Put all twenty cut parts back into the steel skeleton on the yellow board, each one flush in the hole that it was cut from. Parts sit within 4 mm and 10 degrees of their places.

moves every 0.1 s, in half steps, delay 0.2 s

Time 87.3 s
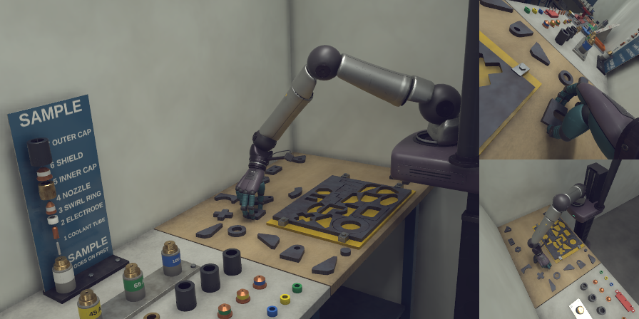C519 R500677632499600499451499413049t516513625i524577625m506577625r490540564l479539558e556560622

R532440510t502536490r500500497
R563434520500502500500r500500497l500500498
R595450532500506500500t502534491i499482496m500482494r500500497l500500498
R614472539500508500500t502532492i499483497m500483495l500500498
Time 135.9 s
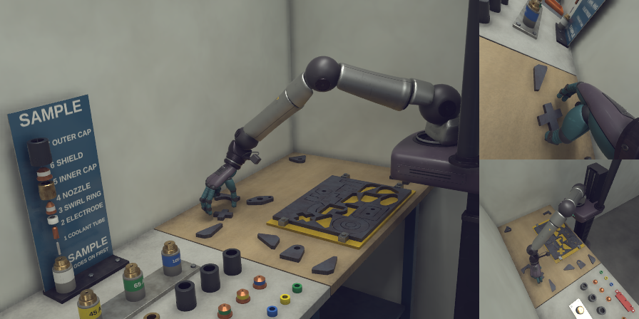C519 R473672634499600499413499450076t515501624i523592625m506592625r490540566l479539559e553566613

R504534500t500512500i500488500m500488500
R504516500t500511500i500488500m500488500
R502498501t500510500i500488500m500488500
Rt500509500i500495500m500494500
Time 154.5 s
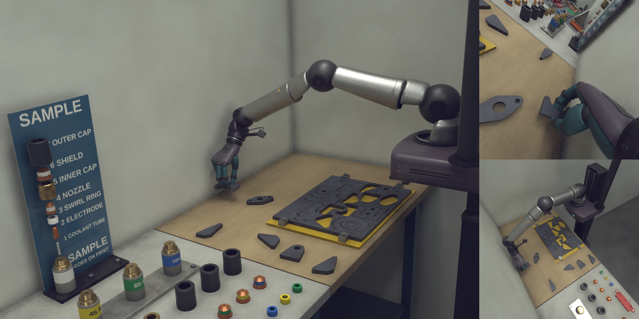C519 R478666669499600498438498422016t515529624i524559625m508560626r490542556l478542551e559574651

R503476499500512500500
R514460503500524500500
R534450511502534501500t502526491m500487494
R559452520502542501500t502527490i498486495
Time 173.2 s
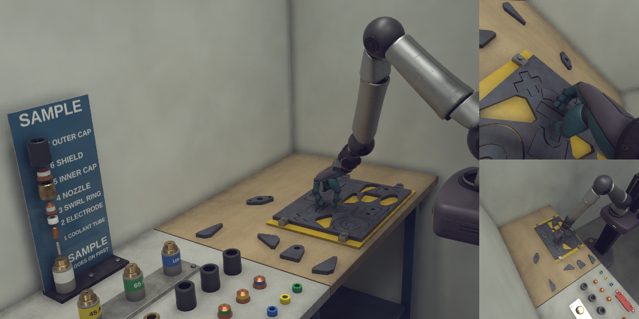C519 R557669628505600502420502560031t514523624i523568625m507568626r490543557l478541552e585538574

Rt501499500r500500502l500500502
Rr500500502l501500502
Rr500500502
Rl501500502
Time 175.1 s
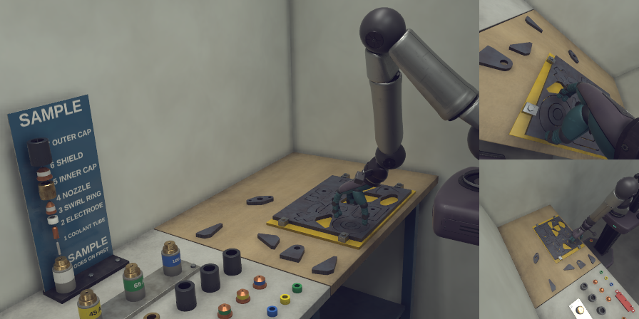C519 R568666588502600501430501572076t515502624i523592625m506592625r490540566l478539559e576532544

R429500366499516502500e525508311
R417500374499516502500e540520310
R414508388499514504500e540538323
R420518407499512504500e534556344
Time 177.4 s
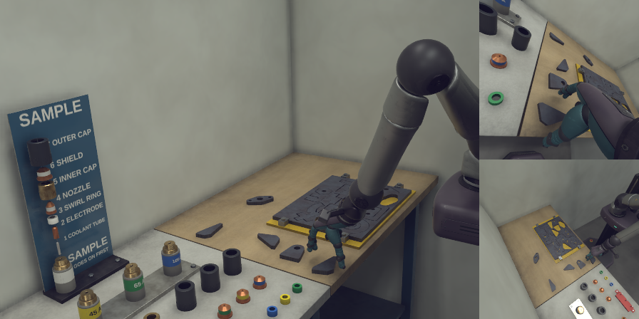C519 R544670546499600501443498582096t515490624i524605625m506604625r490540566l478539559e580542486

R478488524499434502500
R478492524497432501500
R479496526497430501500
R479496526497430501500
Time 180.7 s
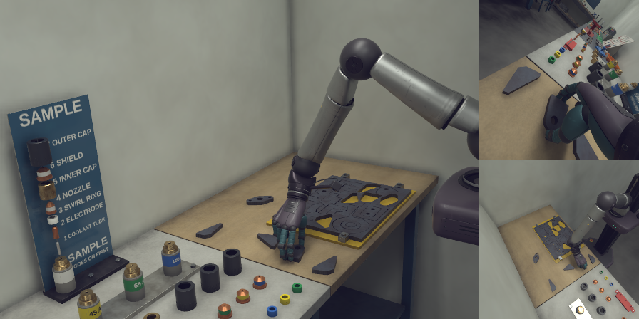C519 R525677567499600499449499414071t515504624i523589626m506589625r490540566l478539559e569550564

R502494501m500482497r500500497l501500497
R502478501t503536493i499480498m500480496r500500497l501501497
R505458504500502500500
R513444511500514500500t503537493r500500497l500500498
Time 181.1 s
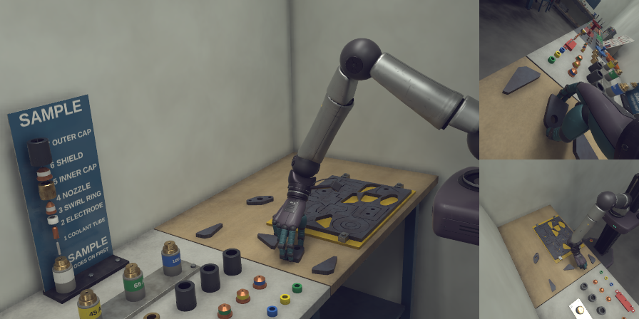C519 R525677567499600499449499414066t515508625i523589626m506589625r490540562l479539556e569550564

R523438524500528500500i499481499m499481497r500501497l500500498
R537452538500546500500
R545470549500558500500t502535493i499482499m499482497r500501498l500501498
R552486554500566500500
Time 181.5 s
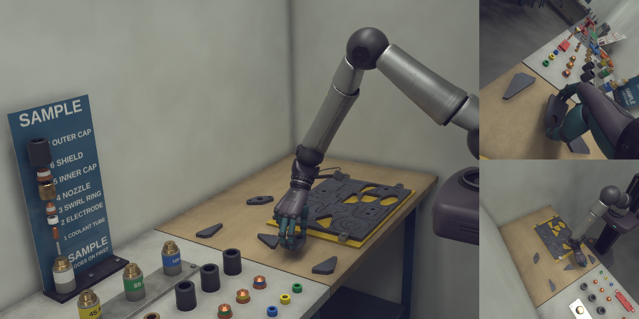C519 R527668570499600499441499419066t515507625i524588625m506588625r490541559l479540553e572543562

R553494559500568500500t502534494i499483499m500483497r500501498l500501499e545472528
R553496557500568500500t502533494l500501499
R553498557500568500500t502531495i499484499m500484498r499501499
R553498557501568498500t502530496i499485500m499485498r499501499
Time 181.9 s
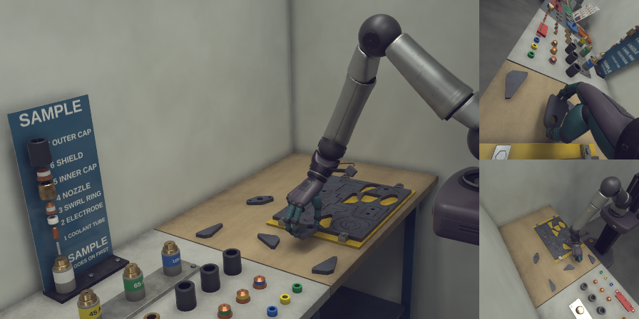C519 R535666579499600500415499447066t515507624i524588625m506588625r490542557l479541552e580537565

R553498559501568498500t502529496l500501500
R553498557501568498500t502528496i499486499m499486498
R553496557500570500500i499485499r500501500
R553496557500570500500t501529496m500485498
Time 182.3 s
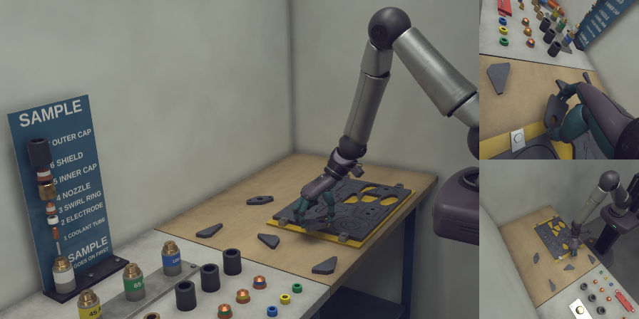C519 R544666589500600500401499485066t515507624i524588626m506588625r490542556l478542551e586533568

R553498557500570500500t501531496i499484500m500484498
R551498556502568501500
R551498558503568499500
R551496558503568499500t502533494i499483499m500484497
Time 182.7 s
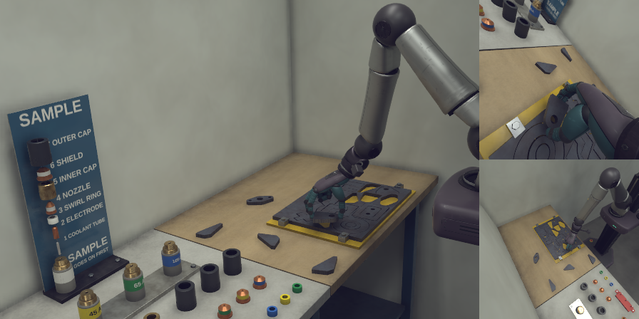C519 R552666597499600500402500521066t516507624i523588625m506588625r490543556l478542551e589531569

R553496559501568498500t502536494i499482499m500482497
R553496557500568500500t502537493i499481499
R553498557500570500500
R551498556500570500500
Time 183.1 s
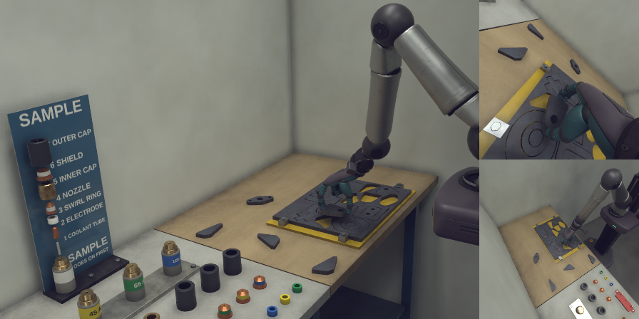C519 R561666608500600500421500561066t515507625i523588626m506588625r490543556l478542551e587531566

R551498558500570500500
R551498558500568500500
R553498559501568498500
R551496558501568498500t502535494i499482499
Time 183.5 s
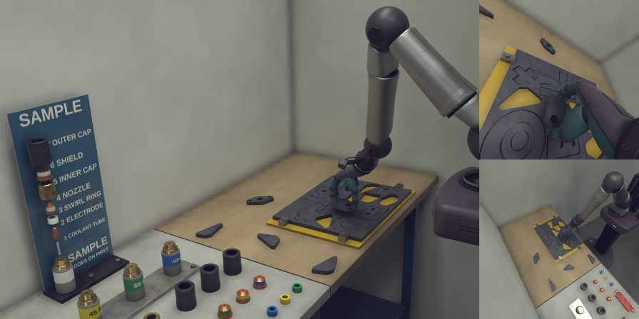C519 R569666617500600500448500585066t515507625i524588626m507588625r490543556l478542551e584532564

R551496556501568498500
R551496556500568500500
R553498557500570500500
R551498558502570501500t502534494i499483499m499483497
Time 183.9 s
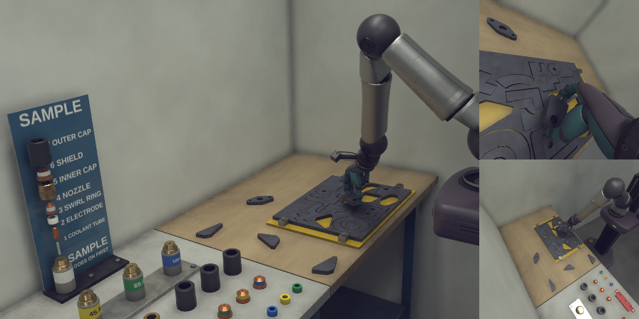C519 R579666628500600499491501600066t515507625i524588626m507588625r490543556l478542551e578536560

R551498558501568498500
R551500558501566498500
R550504555501562498500
R541514544500552500500
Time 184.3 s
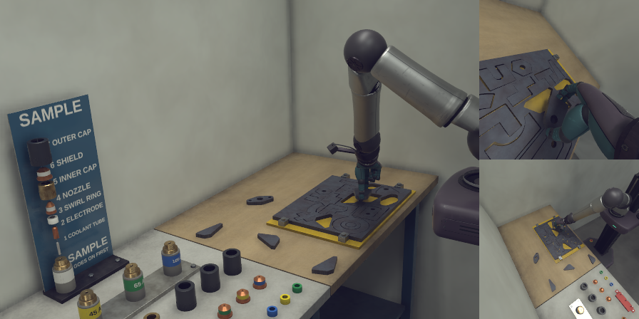C519 R587666638500600499531501595066t515507625i524588626m506588625r490543556l478542551e570544558

R527522530500538500500
R516520515500522500500
hold
hold
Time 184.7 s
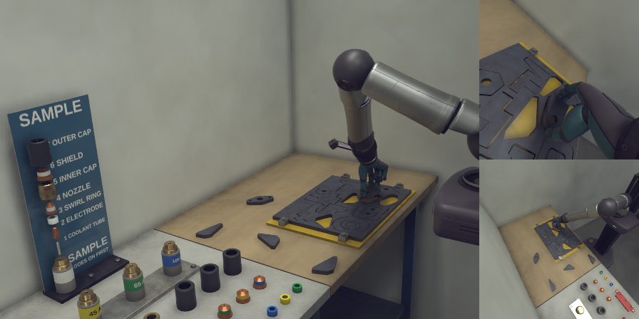C519 R593668644500600499556501583066t515507625i524588626m506588625r490543556l478542551e564555559

hold
hold
R501502498504498501500
R501508496505496504500
R502510494
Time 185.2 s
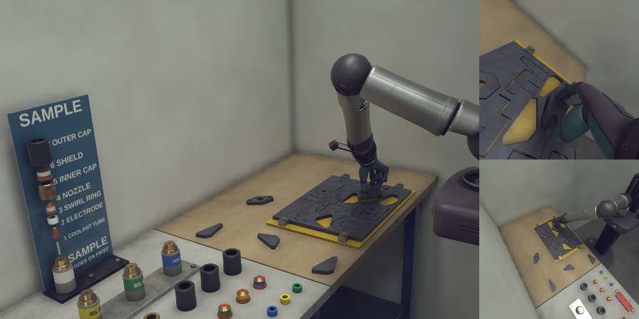C519 R594670645500600499559501581066t515507625i524588626m506588625r490543556l478542551e562558559

R503510497
hold
hold
hold
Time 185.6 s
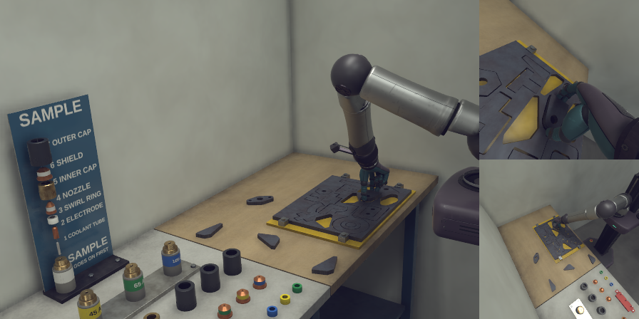C519 R594672645498600501558500582066t515507625i524588626m506588625r490543556l478542551e562558560

Rt501525497i499487499m500488498
Rt500509500i500496500m500496500
Rt500499500i500501500m500501500
R500496500t500497500i500503500m500503500
R494482498t500496500i500505500m500505500
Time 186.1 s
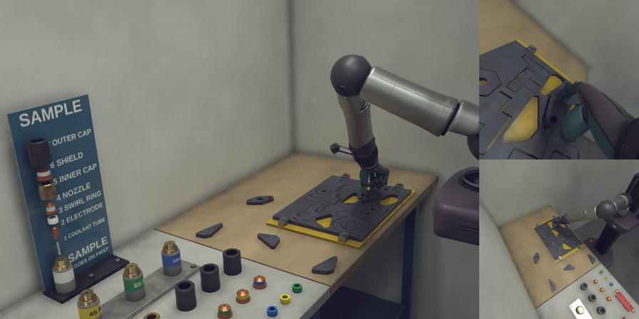C519 R594672645498600501558500582067t515506625i524588625m506588625r490543556l478542551e562559560

R483466494500498500500t500492500i500506500m500507500r500498503l501498503
R453462484500490500500t500495500i500503500m500504500r500499503l500499503
R418470473500480500500r500498507l500499504
R388484464500468500500r500500504l500499502
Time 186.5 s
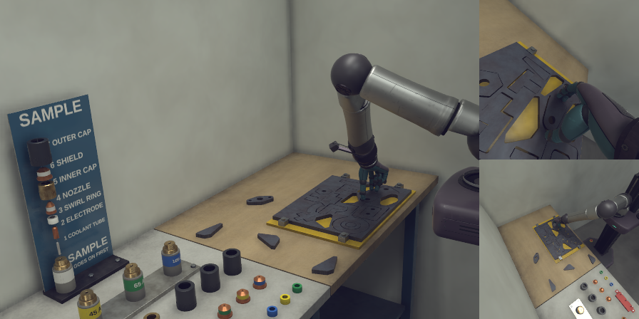C519 R593670644498600501558500582077t515501625i524593626m506593625r490543557l478542552e562557558

R370494459500460500500t500501500r500500504l501498504
R364498457500456500500r500500502l501499504
R363500456500454500500r500500502
R363498456500454500500r500500502
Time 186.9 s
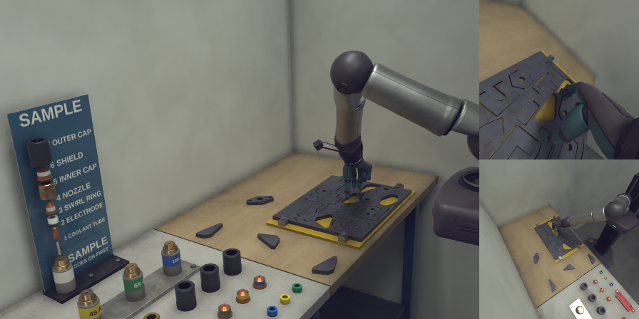C519 R576666639498600501544500590081t515499625i524594626m506595625r490541563l478540556e560555548

R363498456500452500500r500499501l500500501
R361500455500452500500r500499501
R363500456500452500500
R363500456500454500500
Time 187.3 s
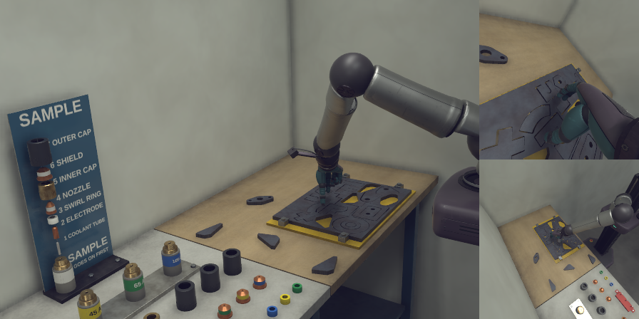C519 R552666632499600501519500598080t515499625i524594626m506595625r490541565l479539559e559554540

R363498456502454501500
R363498456501454503500
R364498457499454502500
R364498459499454502500
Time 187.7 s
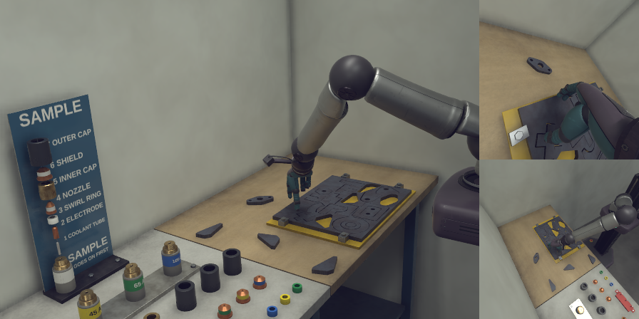C519 R531666626500600501494499600080t515499625i524594626m506595625r490540566l478539559e558555536

R364498459500454500500
R362498458502452501500
R363498456502452501500
R364496457501454503500
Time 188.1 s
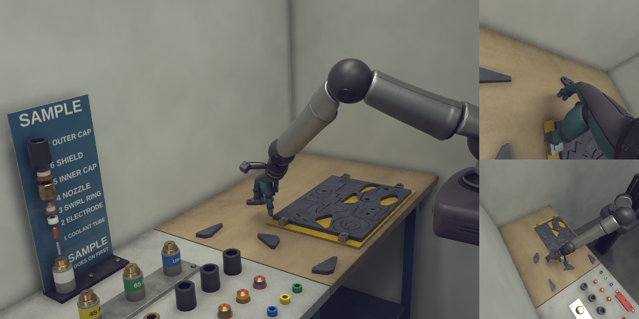C519 R504666617499600500464499593080t515499625i524594626m506595625r490540566l478539559e557558538

R366500458499454502500
R376506461499456502500
R391516467499458502500
R425528478501466503500
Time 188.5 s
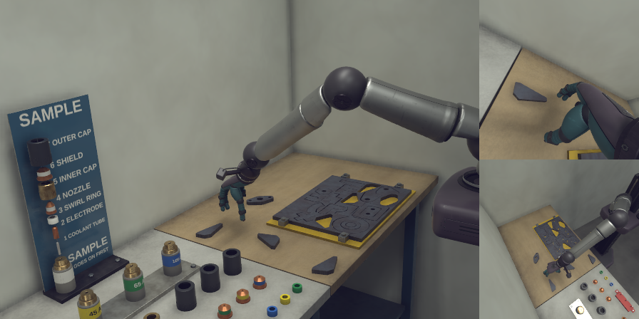C519 R480666610499600501440499580080t515499625i524594626m506595625r490540566l478539559e555563543

R459534489501474503500
R487528495499484502500
hold
hold
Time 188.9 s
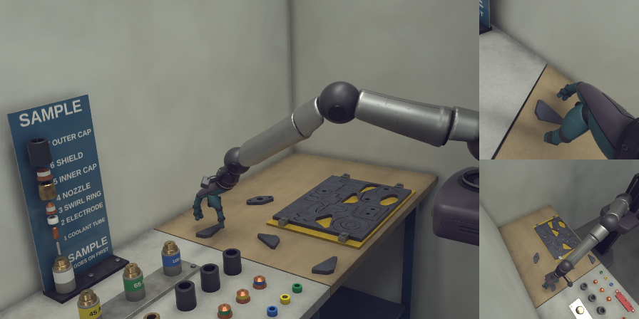C519 R465670605499600501424498565080t515499625i524594626m506595625r490540566l478539559e554573551

hold
hold
R504518501t500511500i500489500m500488500
R504534500502500501500
R504532500t500511500i500490500m500488500
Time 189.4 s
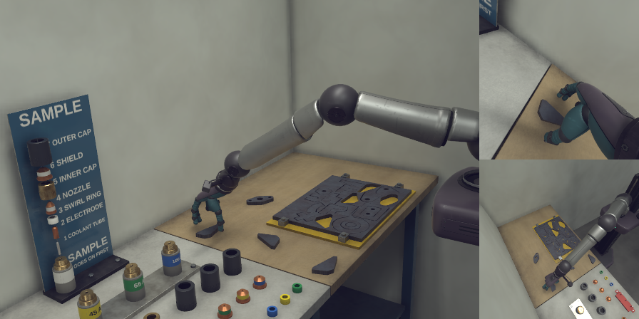C519 R465673605499600501422499562080t515499625i524594626m506595625r490540566l478539559e554574553

R503514499t500510500i500489500m500488500
Rt500510500i500488500m500488500
Rt500509500i500488500m500488500
Rt500510500i500487500m500488500
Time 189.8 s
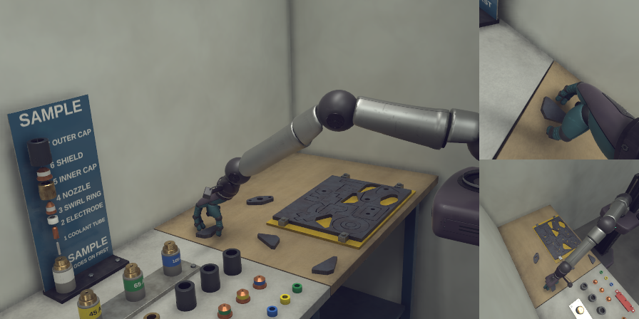C519 R465677605498600501422498562053t515512625i524580626m506580625r490540566l478539559e554577553

Rt500510500i500494500m500495500
Rt500510500i500500499m500495500
Rt501507498i499494498m500497499
R504498501t502518494i498485496m500490496r500500498l501500498
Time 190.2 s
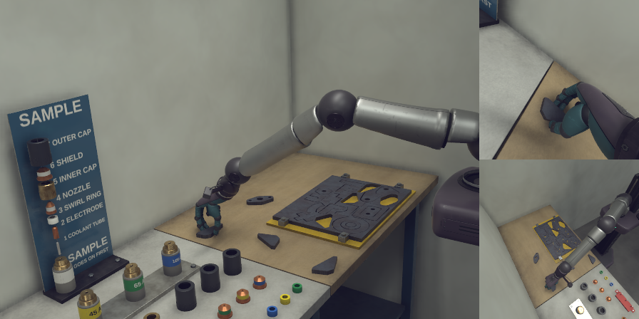C519 R465677605498600501422498562030t515522625i524568626m506566625r490540566l478539559e554577553

R504494501t503530489i497479494m499484493r500500497
R504478501t504534487i497480494m499484493l501500497
R507458503500504500500t504535486i497479493m499484493r500500497
R525440512500514500500r500500497l501500497
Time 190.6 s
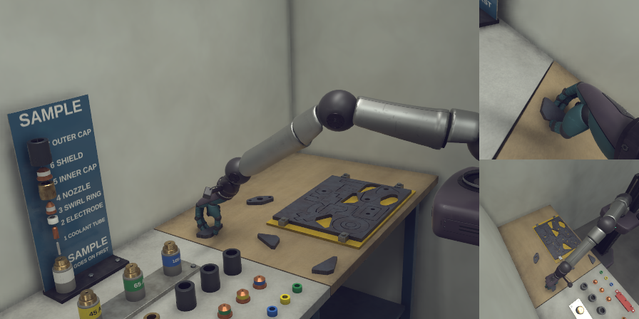C519 R465677605499600501422498562027t515524624i524567625m506564625r490540564l479539558e554577553

R550434521500530500500i498479493
R573450532500546500500t504534487r500500497l500500498
R588472538500560500500t504532489i498480494m500486494l500500498
R599490544500566500500t503530489i498481494r500501497l500500498
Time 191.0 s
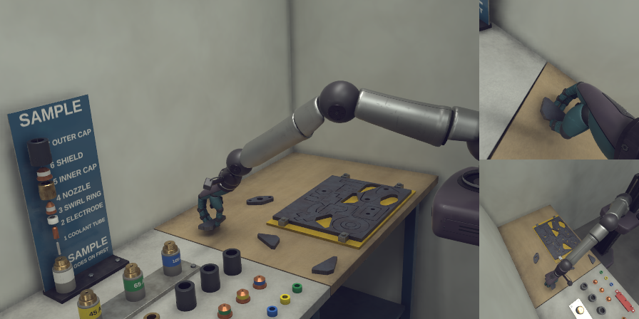C519 R468670607499600501426498568026t515524624i523567626m506564625r490540561l479539555e555570550

R600496547500570500500t503528491i498482495m499488495l500501498e490506447
R602494547500572500500t503526492i498484495
R602496547501572498500t503525492m499489495r500501499
R602496546501572498500t503523493i498485495m500490496l500501499
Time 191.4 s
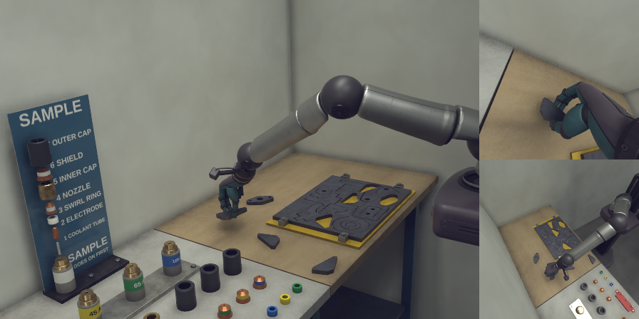C519 R483666614499600501455498589026t515524624i524566626m507564625r490541558l479540552e554567539

R602498546499570497500r500501499
R602498546498570499500t503525493r499501499l500501499
R602498547498570499500t503527492i498484495m499488495r499501499
R602498547500570500500t503529491i498483495r499501499
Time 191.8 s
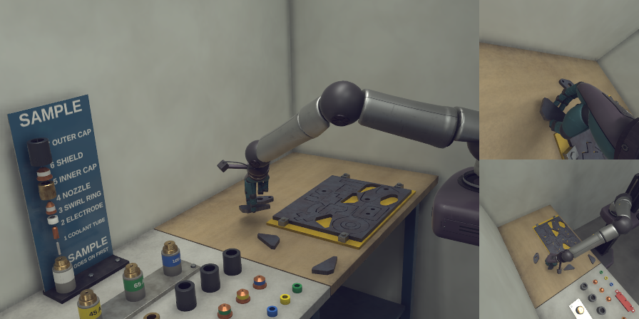C519 R500666621500600501496499600027t515524624i524566626m506564625r490542557l478541551e553569534

R600498547501570498500
R601496545501570498500r500501500
R602496546498570499500
R602498546498570499500t504528491
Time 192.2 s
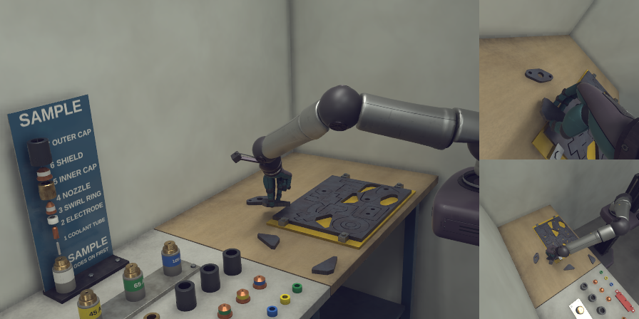C519 R517666629500600501536499593026t515523624i524566626m506563625r489543556l478542551e552572536

R600498547500570500500
R600498547500570500500
R601498545500570500500
R602496546499570502500
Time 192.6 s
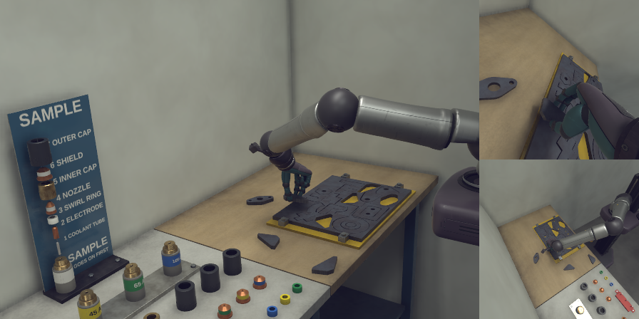C519 R534666637500600500571499570026t515523624i524566626m506563625r490543556l478542551e552575544

R601498545499570502500
R602496546500570500500t504527492i497485495m500490496
R601498545498570499500
R602498546498570499500
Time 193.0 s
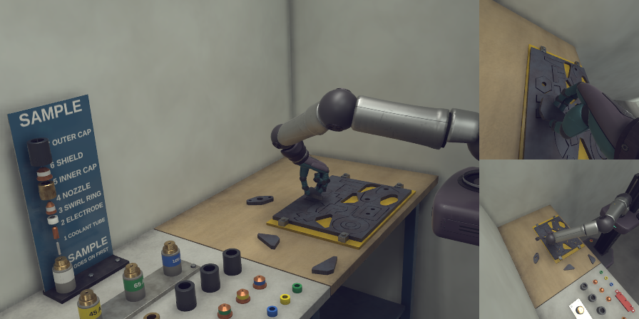C519 R551666644500600501593500536026t515524624i524565626m506563625r490543556l478542551e555578556

R600498547499570502500
R601498545499570502500t503526492m500491496
R601496545499570502500
R601496545500570500500
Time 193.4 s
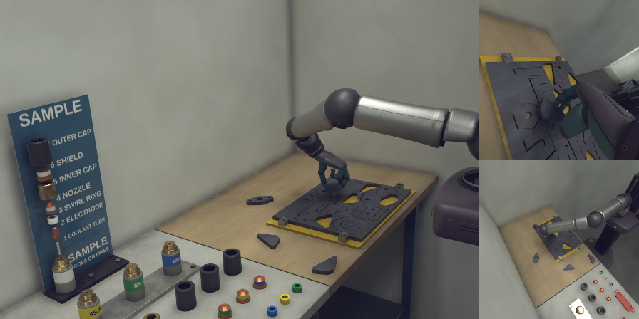C519 R568666652500600500600500495025t516524624i523566626m506563625r490543556l478542551e561581572

R601496545500568500500
R601502543500566500500
R596506541502564501500
R576514531502552501500
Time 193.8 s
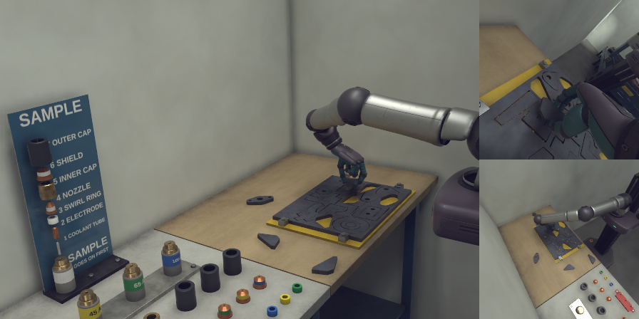C519 R584666660500600500589500455025t516524624i523566626m507563625r490543556l478542551e572584588

R548522520502538501500
R522518509499522502500
R508510501
Rt502525492i499485495
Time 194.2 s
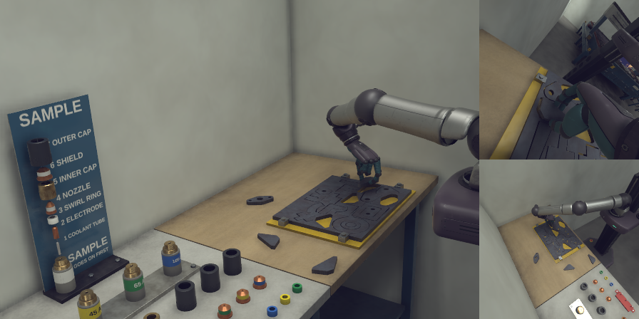C519 R598668666500600501570501429025t516524624i523566626m507563625r490543556l478542551e585589600

hold
hold
hold
hold
